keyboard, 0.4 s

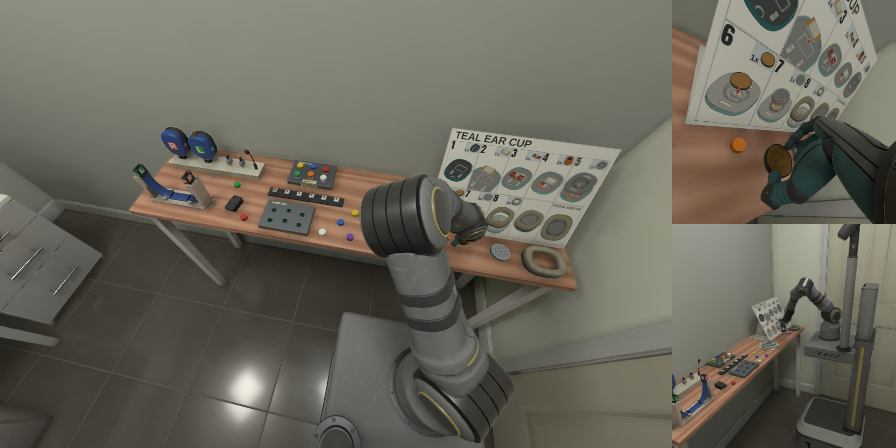R 362 645 377, 0 100 0, 85 0 52, 21, tips 14 15 91, 14 62 92, 5 37 55. Base. Camera 1475, 0 83 55, 100 0 0

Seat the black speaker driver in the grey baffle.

> a62 r13 w27 q16 x15
